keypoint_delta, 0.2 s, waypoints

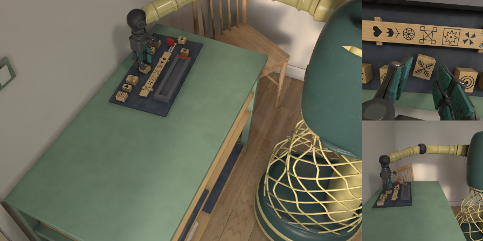R -211 1211 1361, 0 100 0, -55 0 -84, 47. Camera 1272, -2 77 64, 100 3 0

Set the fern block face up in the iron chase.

R500512499
